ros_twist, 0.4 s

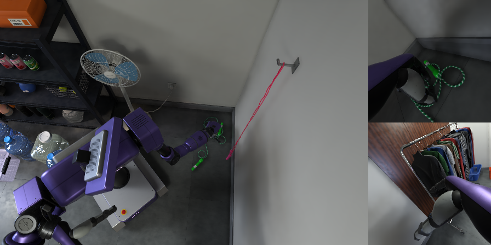R 529 -47 1235, 30 84 -45, 94 -35 -3, 168, tips 26 -19 216, 37 182 218, 7 183 219, -22 184 213, -49 181 180. L 170 1023 28, 0 -2 -100, 32 -95 1, 12, tips 29 -55 195, 30 -110 198, 11 -76 130, -17 -71 116, -38 -68 104. Camera 701 188 2328, -33 26 -91, 63 78 0

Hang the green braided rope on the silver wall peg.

right_twist: {linear: {x: 0.000, y: 0.000, z: 0.000}, angular: {x: 0.00, y: 0.00, z: 0.00}}
right_gripper: {position: 0.168}
right_thumb: {thumb_x: 0.000, thumb_y: 0.000, thumb_z: 0.000}
right_index: {index_x: 0.000, index_y: 0.000, index_z: 0.000}
right_middle: {middle_x: 0.000, middle_y: 0.000, middle_z: 0.000}
right_ring: {ring_x: 0.000, ring_y: 0.000, ring_z: 0.000}
right_little: {little_x: 0.000, little_y: 0.000, little_z: 0.000}
left_twist: {linear: {x: 0.002, y: 0.001, z: -0.050}, angular: {x: 0.00, y: 0.00, z: 0.00}}
left_gripper: {position: 0.012}
left_thumb: {thumb_x: 0.000, thumb_y: 0.000, thumb_z: 0.000}
left_index: {index_x: 0.000, index_y: 0.000, index_z: 0.000}
left_middle: {middle_x: 0.000, middle_y: 0.000, middle_z: 0.000}
left_ring: {ring_x: 0.000, ring_y: 0.000, ring_z: 0.000}
left_little: {little_x: 0.000, little_y: 0.000, little_z: 0.000}
